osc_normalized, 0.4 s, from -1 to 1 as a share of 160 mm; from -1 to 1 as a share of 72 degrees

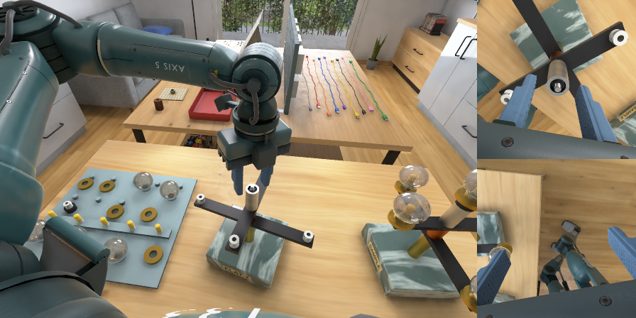R 330 -441 371, -1 -1 -100, -78 -62 1, 110. L 376 155 249, -1 -1 -100, 78 -62 0, 45. Base. Head 28 42. Camera 103 39 577, 66 35 -67, 47 -88 0

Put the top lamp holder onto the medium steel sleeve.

[0.000, 0.000, 0.000, 0.000, 0.000, 0.000, -1.00, -0.120, 0.429, 0.210, 0.000, -0.002, -0.060, 0.18, 0.000, 0.000, 0.000, 0.000, 0.000]
